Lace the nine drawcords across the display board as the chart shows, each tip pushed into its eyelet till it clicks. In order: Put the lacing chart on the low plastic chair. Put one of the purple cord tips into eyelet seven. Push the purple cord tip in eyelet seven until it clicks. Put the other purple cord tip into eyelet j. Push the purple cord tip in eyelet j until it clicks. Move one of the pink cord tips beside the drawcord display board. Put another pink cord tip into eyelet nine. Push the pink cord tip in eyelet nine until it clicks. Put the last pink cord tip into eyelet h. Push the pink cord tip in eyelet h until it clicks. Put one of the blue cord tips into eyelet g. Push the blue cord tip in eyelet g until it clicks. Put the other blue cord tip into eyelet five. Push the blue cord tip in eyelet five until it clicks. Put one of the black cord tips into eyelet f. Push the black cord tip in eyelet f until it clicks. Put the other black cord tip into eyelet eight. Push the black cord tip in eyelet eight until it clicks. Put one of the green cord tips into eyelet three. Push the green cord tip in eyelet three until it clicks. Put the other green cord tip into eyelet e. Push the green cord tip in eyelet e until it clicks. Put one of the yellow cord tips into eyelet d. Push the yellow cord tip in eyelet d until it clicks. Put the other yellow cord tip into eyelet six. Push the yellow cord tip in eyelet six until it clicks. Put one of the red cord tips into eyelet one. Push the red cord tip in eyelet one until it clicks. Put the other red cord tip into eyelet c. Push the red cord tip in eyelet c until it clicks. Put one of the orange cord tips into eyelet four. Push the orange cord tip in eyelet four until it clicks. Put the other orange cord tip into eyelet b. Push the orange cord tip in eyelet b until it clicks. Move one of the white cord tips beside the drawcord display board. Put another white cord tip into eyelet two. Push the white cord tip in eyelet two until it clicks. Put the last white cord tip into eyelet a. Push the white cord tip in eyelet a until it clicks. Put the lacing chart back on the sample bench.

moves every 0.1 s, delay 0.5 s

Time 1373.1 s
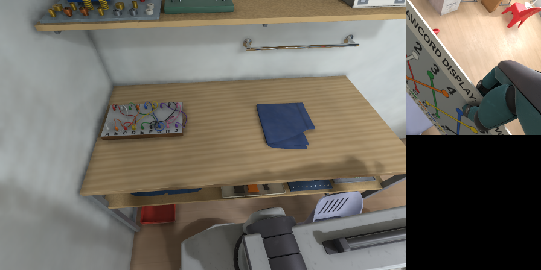C553 R709643278477594524562533429000t517541622i522554621m505551622r488547618l472552607e675591280 E495553

R482475527500482500500
R479479530500482500500
R477483532500482500500
R475485533500482500500
R472487535500482500500
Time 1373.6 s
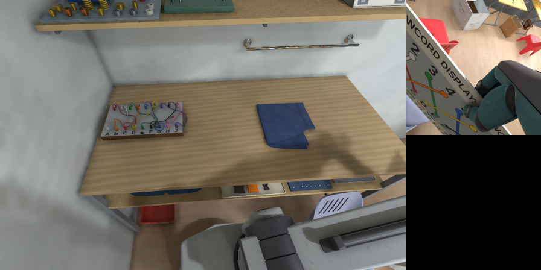C553 R702622289472595514582532452000t515541622i522554621m505552622r488548619l472552607e668573287 E495553

R471490536501482500500
R470492537501482501500
R468493538500482501500
R467495539500482500500
R467496539501483500500
